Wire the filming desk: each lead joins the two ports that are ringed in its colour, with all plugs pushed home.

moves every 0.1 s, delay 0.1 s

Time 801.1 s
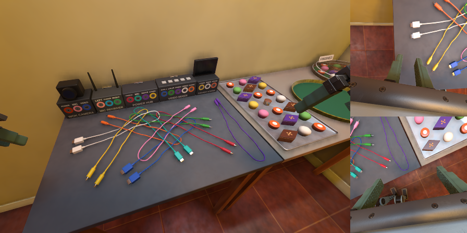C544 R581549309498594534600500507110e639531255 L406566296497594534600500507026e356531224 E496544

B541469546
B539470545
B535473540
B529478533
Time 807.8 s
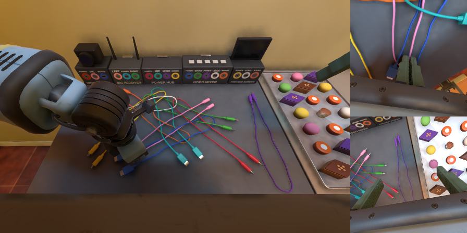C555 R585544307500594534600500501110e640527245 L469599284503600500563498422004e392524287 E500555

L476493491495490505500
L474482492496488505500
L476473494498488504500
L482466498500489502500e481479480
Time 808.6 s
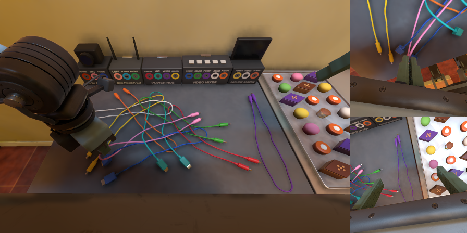C555 R585544307500594534600500501110e640527245 L454577281498600495583499444004e378513273 E500555

L493461505503492499500e491482483
L493461505502492499500e493485485
L493461506502492499500
L493461506502492498500e495495490
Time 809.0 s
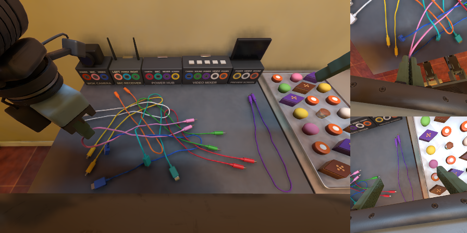C555 R585545307500594534600500501110e640527245 L451561284501600499589499454004e375507266 E500555

L493461506503492498500e496497492
L492461505503492499500e497493492
L493460505502493499500e500488492
L493460506502492499500e501487492
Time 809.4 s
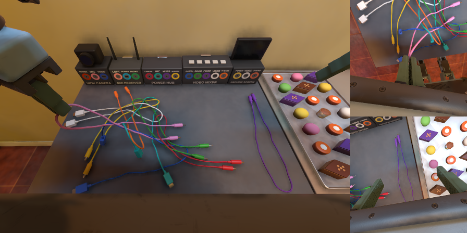C555 R585545307500594534600500501110e640527245 L448544286503600504594499465003e374504262 E500555

L493463506502492499500e502487492
L494469504502494499500
L496478503502496500500
L498489502501498500500
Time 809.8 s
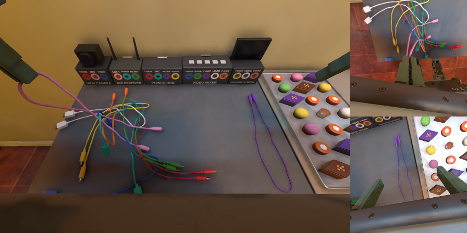C555 R585545307500594534600500501110e640527245 L445528289504600507597498475003e375499260 E500555

hold
L500500500
hold
hold
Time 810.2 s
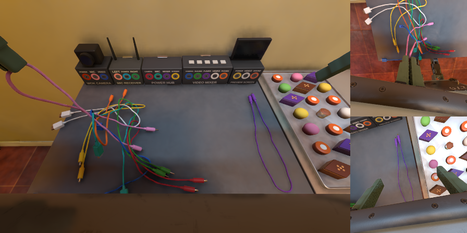C555 R585545307500594534600500501110e640527245 L445527289504600507597498476003e375499260 E500555

hold
hold
L500499500
hold
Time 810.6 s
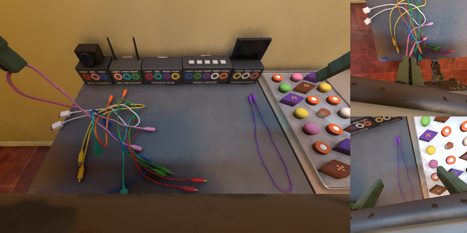C555 R585545307500594534600500501110e640527245 L445527289504600507597498476003e375499260 E500555

hold
hold
hold
hold
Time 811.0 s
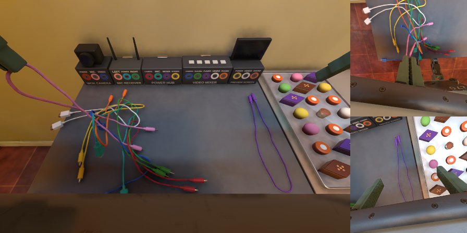C555 R585545307500594534600500501110e640527245 L445527289504600507597498475003e375499260 E500555

hold
hold
hold
hold
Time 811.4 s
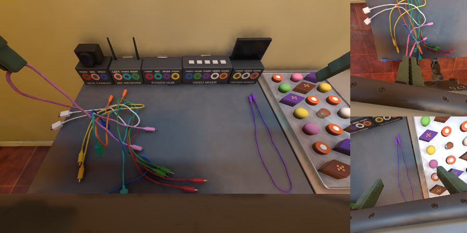C555 R585545307500594534600500501110e640527245 L445527289504600507597498475003e375499260 E500555

hold
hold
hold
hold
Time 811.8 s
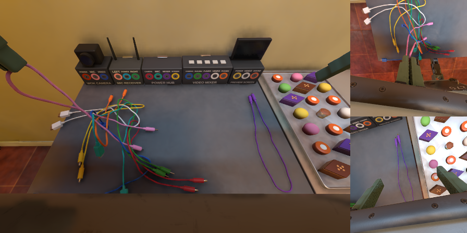C555 R585545307500594534600500501110e640527245 L445527289504600507597498475003e375499260 E500555

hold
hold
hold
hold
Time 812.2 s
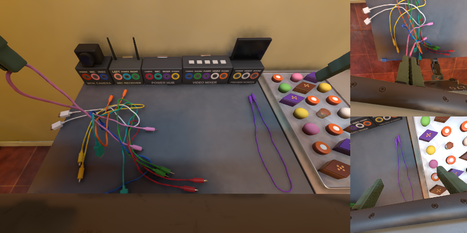C555 R585545307500594534600500501110e640527245 L445527289504600507597498476003e375499260 E500555

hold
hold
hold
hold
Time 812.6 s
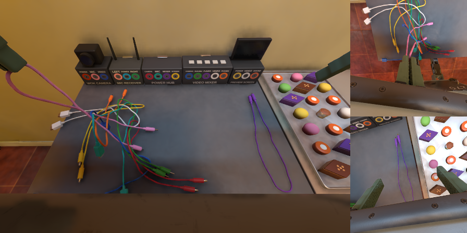C555 R585545307500594534600500501110e640527245 L445527289504600507597498476003e375499260 E500555

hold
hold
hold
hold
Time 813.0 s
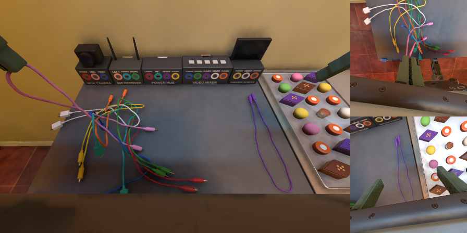C555 R585545307500594534600500501110e640527245 L445527289504600507597498476003e375499260 E500555

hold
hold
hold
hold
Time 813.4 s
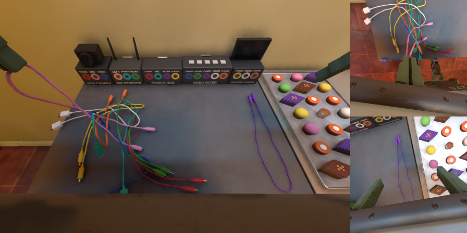C555 R585545307500594534600500501110e640527245 L445527289504600507597498476003e375499260 E500555

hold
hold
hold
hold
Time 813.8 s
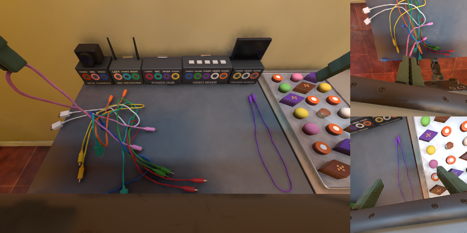C555 R585545307500594534600500501110e640527245 L445527289504600507597498476003e375499260 E500555

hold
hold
R492503500500500500460
R482506501500499500460
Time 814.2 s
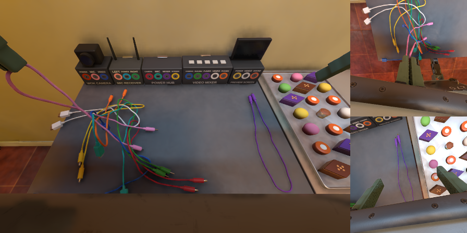C555 R585545307500594534600500501109e640527246 L445527289504600507597498475003e375499260 E500555

R468510502500497500460
R456514503499495500460
R447518503499491500473
R442519503499487500500e476493540
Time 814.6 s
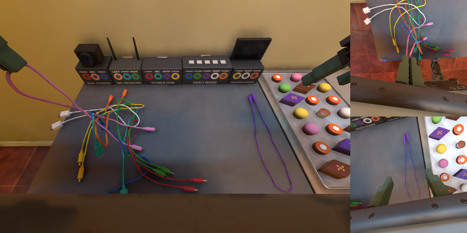C555 R570550308498594533600500506051e634525259 L445527289504600507597498476003e375499260 E500555

R440519503499484500500
R440519503498483500500
R441520503498483500500
R441519502499483500500
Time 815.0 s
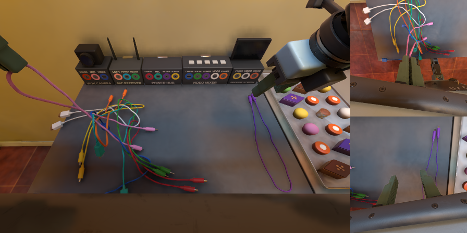C555 R541559309491595529595499532046e620525277 L445527289504600507597498476003e375499260 E500555

R441519500499483500500e458503536
R441519497499483500500e457502532
R444520488499483499500
R448521478499483499500
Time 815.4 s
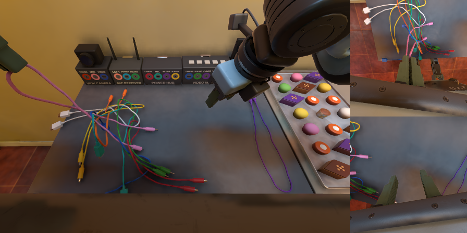C555 R519567308485596525585499552046e601526291 L445527289504600507597498476003e375499260 E500555

R451521469499483500500
R453520464499483500500
R455521462499484499500
R456521463499485499500e450506512
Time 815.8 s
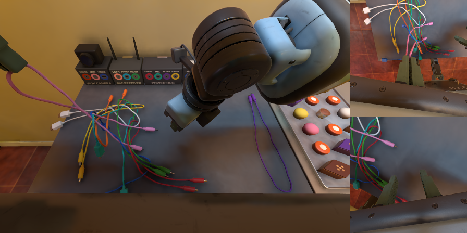C555 R498576294481596519569499572046e581530299 L445527289504600507597498476003e375499260 E500555

R458519466499489500500
R463516470499493500500
R472513477
R482509485500498500500
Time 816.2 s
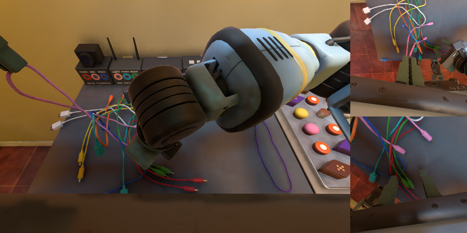C555 R481584280480597515558499581046e562533302 L445527289504600507597498476003e375499260 E500555

R492504493
hold
hold
R500500500
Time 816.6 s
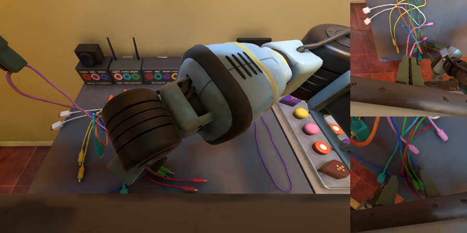C555 R478585278479597515557499582046e559533302 L445527289504600507597498475003e375499260 E500555

R499501500500500500506
R498506501
R497513502
R495523504500501501500
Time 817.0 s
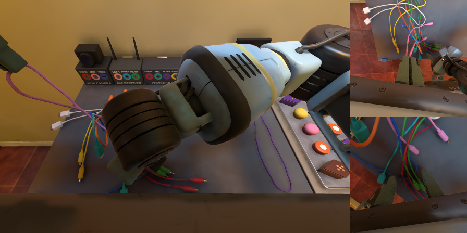C555 R477588278479597515557499582052e558535302 L445527289504600507597498476003e375499260 E500555

R494530505
R494530505
R494525504e495512499
R495518503
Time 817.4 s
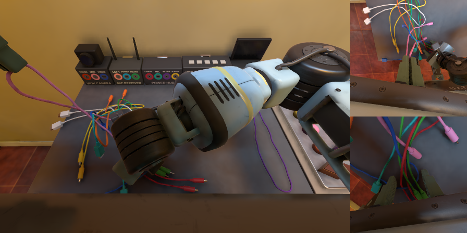C555 R474600280479597516558500581052e557542301 L445527289504600507597498476003e375499260 E500555

R497512502
R499506501499500500500 L500500500
hold
hold
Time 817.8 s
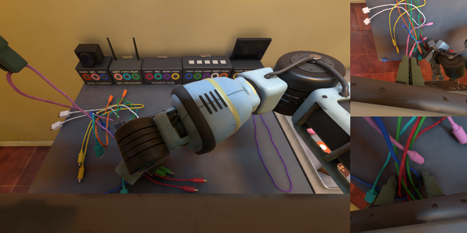C555 R474604281479597515558500581052e556544301 L445527289504600507597498475003e375499260 E500555

R500499500500500500460
R500500500500500500460
R500500500500500500460
R500500500500500500463
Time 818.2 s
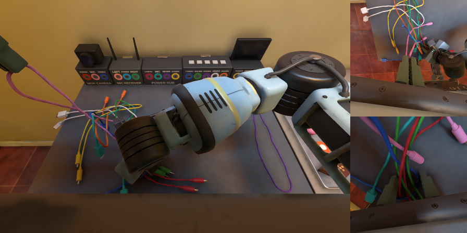C555 R474604281479597515558500582030e556544301 L445527289504600507597498475003e375499260 E500555

hold
hold
hold
hold
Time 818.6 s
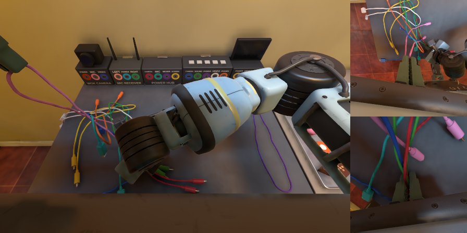C555 R474603281479597515558500581006e556544301 L445527289504600507597498476003e375499260 E500555

R501500500
R506497503
R513494507
R520494512
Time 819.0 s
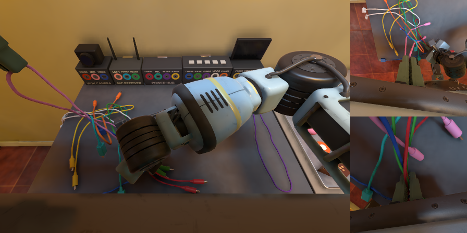C555 R475603281479597515558500582006e560543301 L445527289504600507597498476003e375499260 E500555

R524495514501501499500
R526497515501502499500
R527498516500503500500
R527499516500503500500e532495496
